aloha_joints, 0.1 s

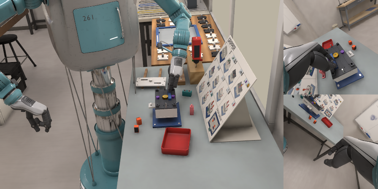R joints 50 73 -74 98 103 -37 -48, 413 -342 952, 0 0 -100, 58 82 0, 10, tips 15 29 125, 15 64 125, 7 44 74. L joints -8 43 -17 119 45 -50 12, 345 203 914, -7 -27 -96, -93 38 -3, 0, tips 15 -36 125, 16 -57 126, 6 -43 66. Torso joints 436. Base. Camera 1409 -335 1599, -80 31 -51, 40 91 -9
[-0.135, 0.757, -0.304, 2.085, 0.780, -0.880, 0.207, 0.00, 0.015, -0.036, 0.125, 0.016, -0.057, 0.126, 0.006, -0.043, 0.066, 0.865, 1.278, -1.290, 1.702, 1.802, -0.641, -0.836, 0.10, 0.015, 0.029, 0.125, 0.015, 0.064, 0.125, 0.007, 0.044, 0.074, 0.436, 0.000, 0.000, 0.000]

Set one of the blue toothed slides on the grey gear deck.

[-0.135, 0.758, -0.304, 2.085, 0.781, -0.880, 0.207, 0.06, 0.015, -0.030, 0.125, 0.015, -0.063, 0.126, 0.006, -0.043, 0.067, 0.865, 1.278, -1.290, 1.703, 1.802, -0.641, -0.836, 0.10, 0.016, 0.030, 0.125, 0.016, 0.064, 0.125, 0.007, 0.044, 0.074, 0.436, 0.000, 0.000, 0.000]
